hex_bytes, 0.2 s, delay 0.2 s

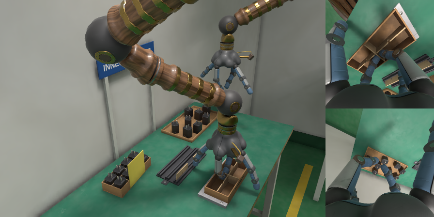R 273 490 1189, 0 100 0, -80 0 -60, 15, tips 0 -17 179, 146 0 157, 0 17 179, -146 0 157. L 194 646 753, 1 100 0, -58 0 -82, 2, tips 0 11 178, 116 0 177, 0 -10 178, -115 0 177. Camera 682, -2 45 89, 100 4 0

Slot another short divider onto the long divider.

800800800800800800EB88008008008008008008008008008008008007C781074480B7F86A8EB98007F48028628007B780080080078B8007B5
